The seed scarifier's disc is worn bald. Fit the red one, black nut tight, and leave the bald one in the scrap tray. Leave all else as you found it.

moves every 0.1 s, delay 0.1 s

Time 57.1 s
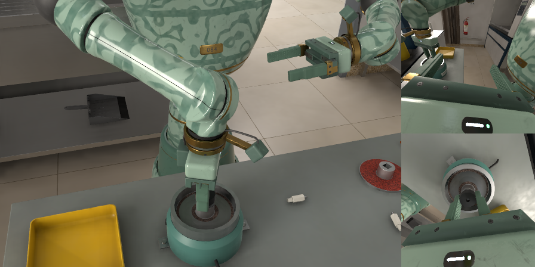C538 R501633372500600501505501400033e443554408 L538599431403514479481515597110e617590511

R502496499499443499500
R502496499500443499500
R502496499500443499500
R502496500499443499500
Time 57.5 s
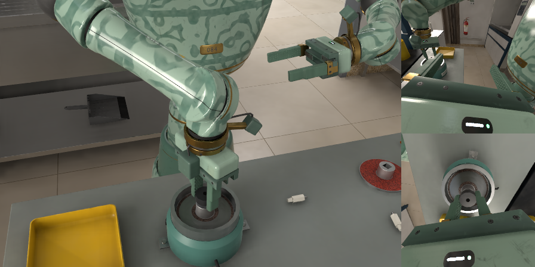C538 R501633372500600501577500436033e444552408 L538599431403514479481515597110e617590511

R502496500499443500500
R502496500500447500500
R501496500500466500500
hold
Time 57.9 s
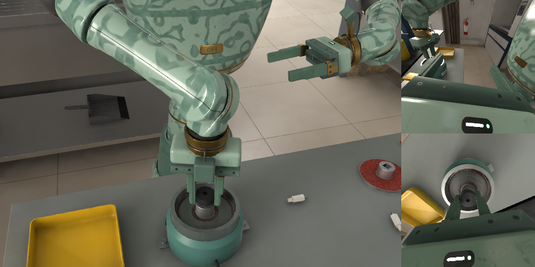C538 R502633371500600500600500507033e445550408 L538599431403514479481515597110e617590511

R501496500500498500500
hold
hold
R501496500500500499513
hold
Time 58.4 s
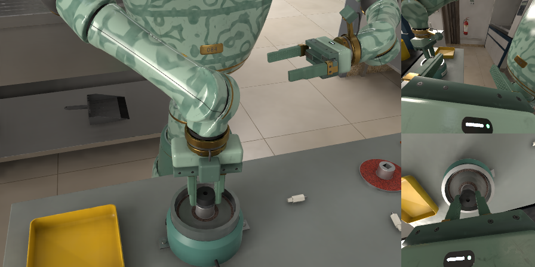C538 R502633371500600500599500512033e445550408 L538599431403514479481515597110e617590511

R500497501500500500500
hold
R499501501500501500500
R500502500500507500500
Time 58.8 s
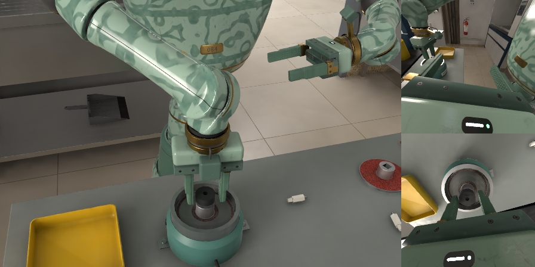C538 R502632371501600500599499513046e445550408 L538599431403514478481515597110e617590511

R500502500500517500500
R500502501500533500500
R499500501500548500500
R499500500500555500500
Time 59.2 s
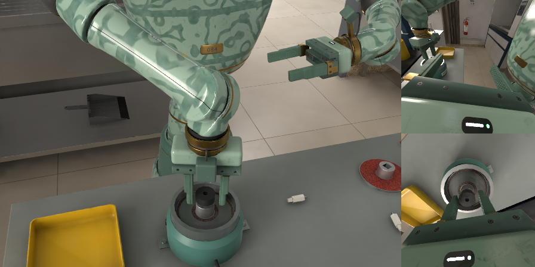C538 R502633371501600500597499478046e445551408 L538599431403514479481515597110e617590511

R500499500500556500500
R500500500500557500500
R500500500500557500500
R499500500500557500500e497508501
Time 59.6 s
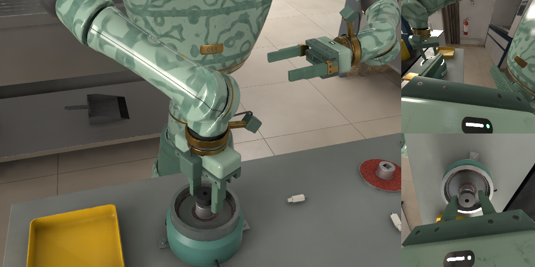C538 R502633371501600500550500413046e444553408 L538599431403514479481515597110e617590511

R500499500500556500500
R500499501500557500500
R500499501499557500500
R500500501500557500500
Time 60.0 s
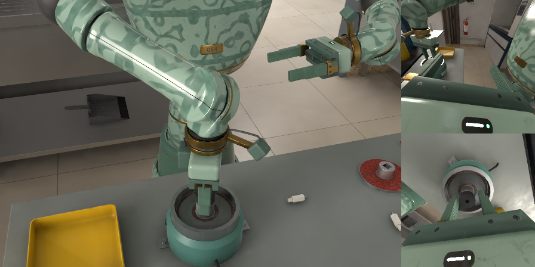C538 R502633371501600500470500405046e443555409 L538599431403514479481515597110e617590511

R500500501500557500500
R500499500500556500500
R500499500500556500500
R500500500500556500500
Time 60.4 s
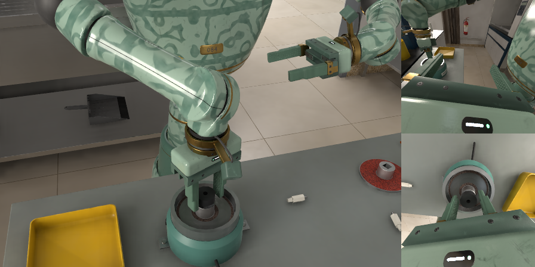C538 R502633371501600500410501457046e443558409 L538599431403514479481515597110e617590511

R500500501500556500500
R499500501500557500500
R499500501500557501500
R500499500500556501500
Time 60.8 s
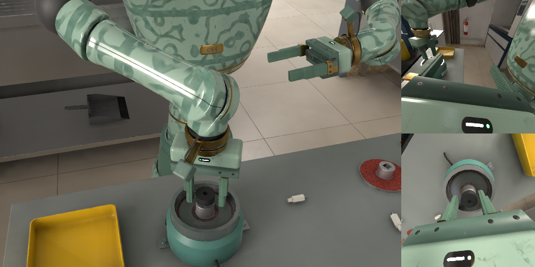C538 R502633371501600500407501537046e442561410 L538599431403514479481515597110e617590511

R500499500500557500500e500511503
R500500500500557500500
R500500500500556500500
R500500501500556500500
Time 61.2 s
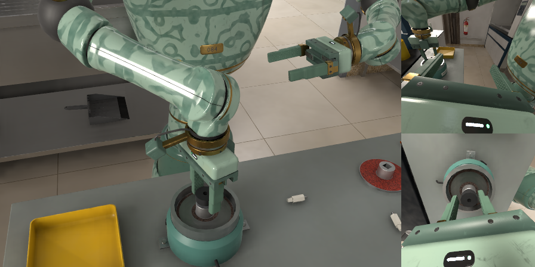C538 R502633371501600500465500594046e442565411 L538599431403514479481515597110e617590511

R500500501500556500500
R500499500499557500500
R500499501500553500500
R500500501500533500500
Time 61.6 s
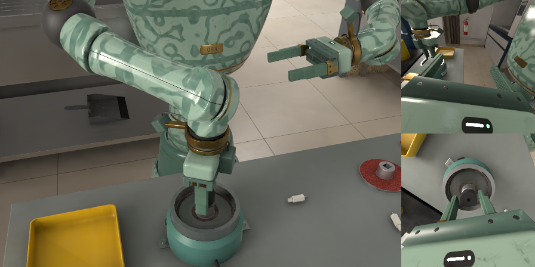C538 R502633371501600500544500590046e442568412 L538599431403514479481515597110e617590511

R500500501500513500500
hold
R500499500500500500460
R500500500500499500460
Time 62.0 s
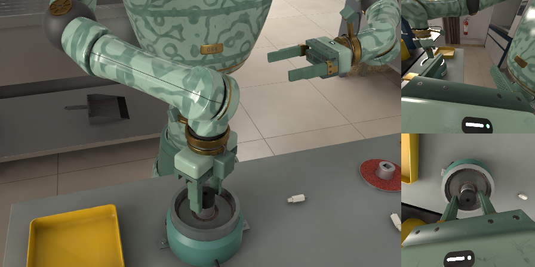C538 R502633371501600500562500579043e442569413 L538599431403514479481515597110e617590511

R500500500500499500467
hold
R500499500500499500500
R500497500500493500500
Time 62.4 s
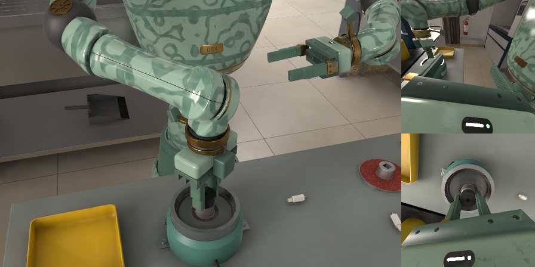C538 R502633371501600500561500579032e442569413 L538599431403514479481515597110e617590511

R500496500500483500500
R500495500500467500500
R500495500500452500500
R500495500500445500500
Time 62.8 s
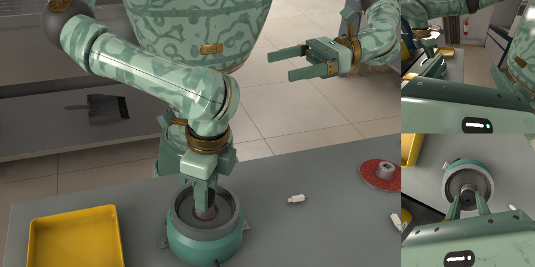C538 R502633372501600500521500598032e442567412 L538599431403514479481515597110e617590511

R499495499500443500500
R499495499500443500500
R499495499500443500500
R500495498500442500500
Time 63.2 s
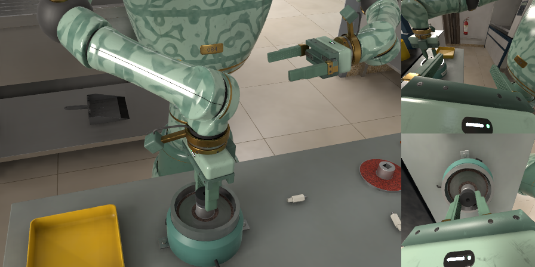C538 R502633372501600500443500582032e442563410 L538599431403514478481515597110e617590511

R500495498500443500500
R500495498499443500500
R500495497499443500500
R500495497499444500500
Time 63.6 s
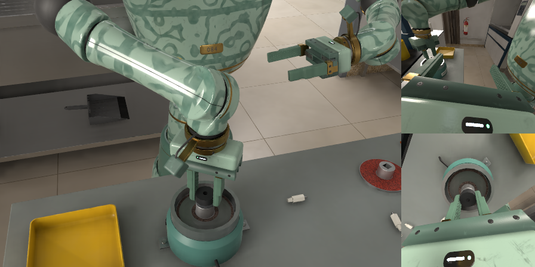C538 R502633372500600501401500513032e442559410 L538599431403514479481515597110e617590511

R501495497499443500500
R501495497499443500500
R501495497500443499500
R502496497500443499500
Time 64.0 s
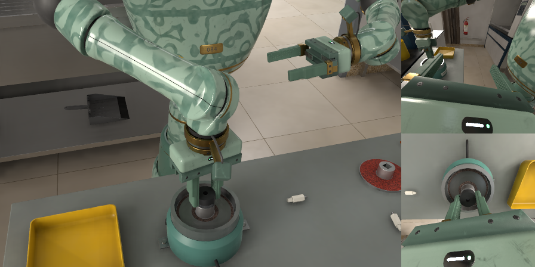C538 R501633372500600500423500437032e443556409 L538599431403514479481515597110e617590511

R502496497500442499500
R502496498500443499500
R502496498500443499500
R502496498500442499500
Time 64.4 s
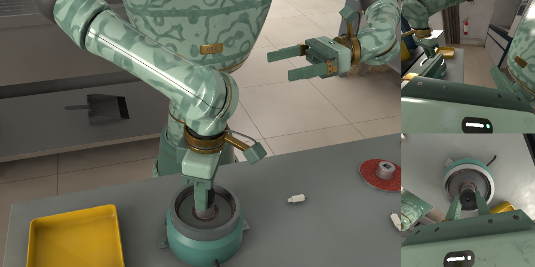C538 R501633372500600500494500400032e443554408 L538599431403514479481515597110e617590511

R502496499500442500500
R503496499500443500500
R503496499500444500500
R502496499500443500500
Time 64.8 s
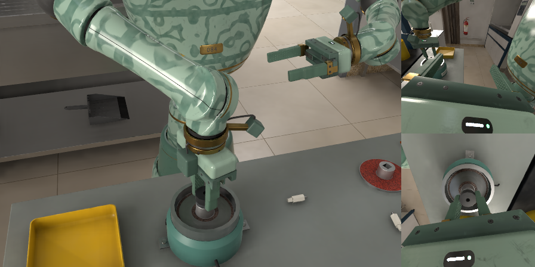C538 R501633371500600500570500428032e444551408 L538599431403514479481515597110e617590511

R502496500500443500500e502497499
R502496500500443500500e500498500
R502496500500447500500
R501496500500466500500
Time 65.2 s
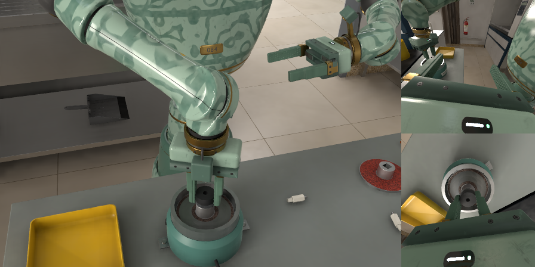C538 R502633371501600500600499501032e444551408 L538599431403514478481515597110e617590511

R501496500500487500500
hold
hold
R501496500500500500513
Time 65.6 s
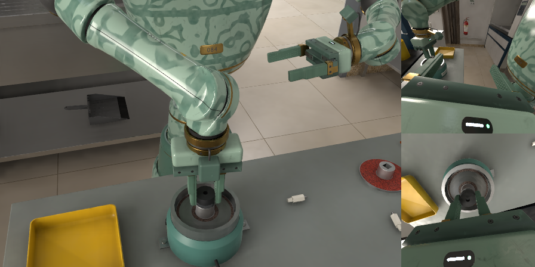C538 R502633371501600500599499512032e445550408 L538599431403514479481515597110e617590511

hold
hold
hold
R499501501500502500500
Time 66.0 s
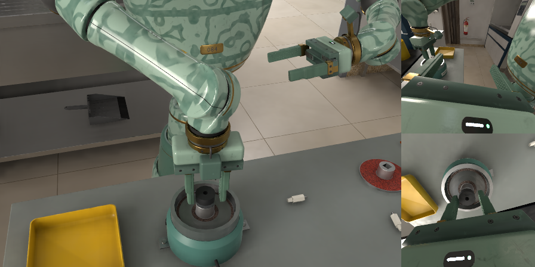C538 R502632371501600500599499513045e445550408 L538599431403514478481515597110e617590511

R499502501500507500500
R500503501500516500500
R500502500500533500500
R500500500500548500500
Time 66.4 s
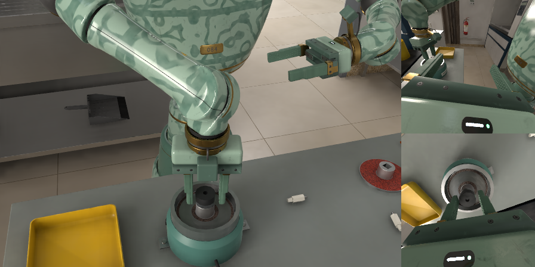C538 R502633371500600500599500487045e445551408 L538599431403514479481515597110e617590511

R500499500500556500500
R499500500500556500500
R499500501500557500500
R500500501500557500500
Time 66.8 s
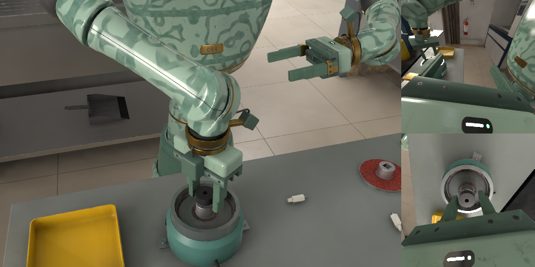C538 R502633371500600500559500419045e444553408 L538599431403514479481515597110e617590511

R500499500500556500500
R500499500500556500500
R500500500499557500500
R500500501499557500500
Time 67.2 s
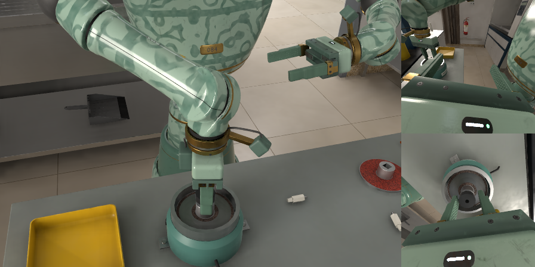C538 R502633371500600500480500402045e444555409 L538599431403514479481515597110e617590511

R500499501500556500500
R500499501500556500500
R500500500500557500500
R500500500500557500500
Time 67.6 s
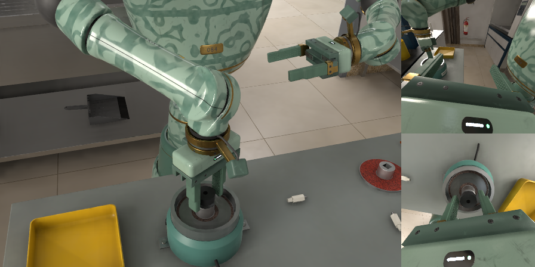C538 R502633371500600500415500448045e443557409 L538599431403514479481515597110e617590511

R500499500500557500500
R499500501500556500500
R500500501499557500500
R500500501500557500500e498512503
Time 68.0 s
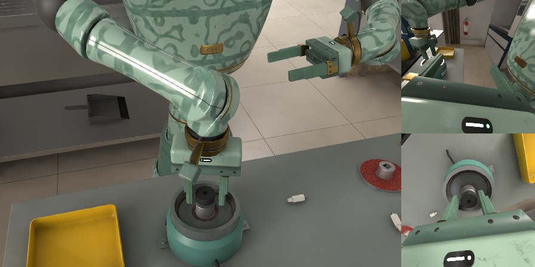C538 R502633371501600500404501527045e442560410 L538599431403514479481515597110e617590511

R500499500500557500500
R499499500500557501500
R500499501500556500500
R500500501500557500500
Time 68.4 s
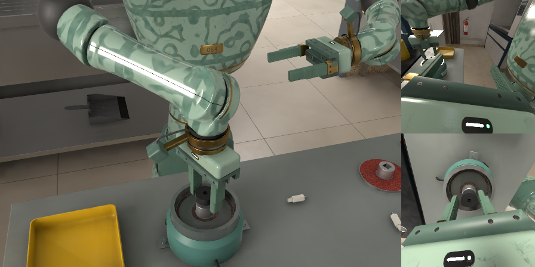C538 R502632371501600500455500589045e442564411 L538599431403514479481515597110e617590511

R500500500500556500500
R500500500500556500500
R500500500500556500500
R500500501500553500500
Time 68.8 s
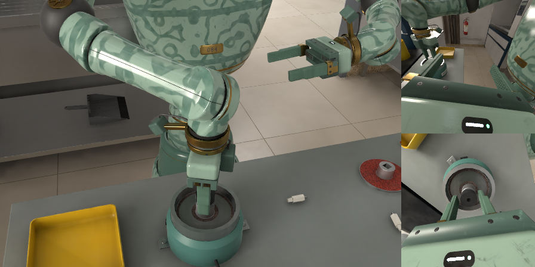C538 R502633371501600500535500594045e442567412 L538599431403514479481515597110e617590511

R500500501500533500500
R500499501500513500500
hold
R500500500500500500460
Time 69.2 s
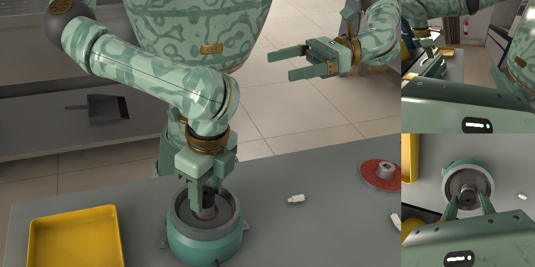C538 R502633371501600500562499579045e442569412 L538599431403514479481515597110e617590511

R500500500500499500460
R500500500500499500466
hold
R499499500500499500500
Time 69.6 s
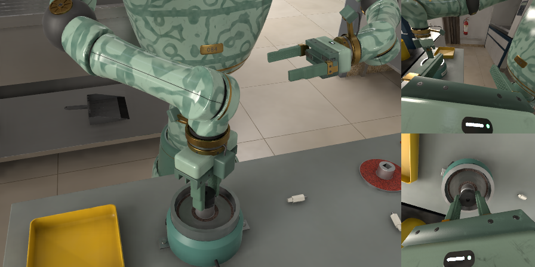C538 R502633371501600500561499579032e442569412 L538599431403514479481515597110e617590511

R499497500500493500500
R499495500500484500500
R500495500500468500500
R500495500500454500500
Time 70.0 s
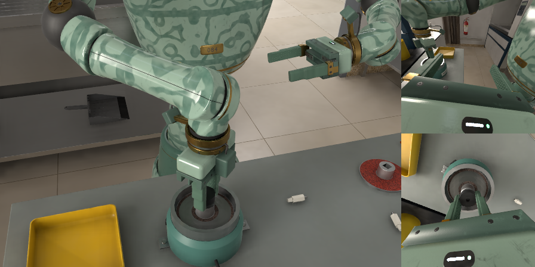C538 R502633371501600500540499592032e442567412 L538599431403514478481515597110e617590511

R499495500500448500500
R499495499500446500500
R499495499500446500500
R499495498500445500500
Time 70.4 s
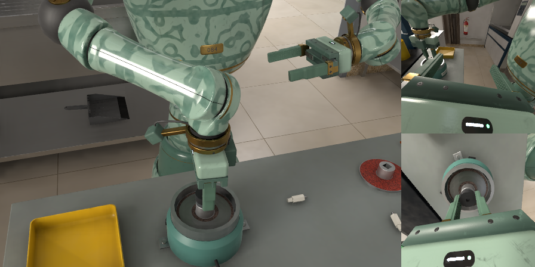C538 R502633372501600500466500594032e442564411 L538599431403514479481515597110e617590511

R499495498500445500500
R499495498500445500500
R499495497500446500500
R500495497500446500500
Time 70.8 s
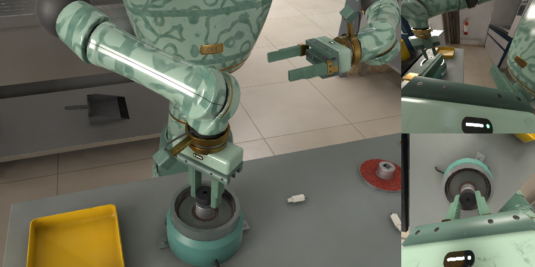C538 R502633372500600501410500543032e442560410 L538599431403514479481515597110e617590511

R500495497499445500500
R500495497499446500500
R501495497500446499500
R501495497500446499500
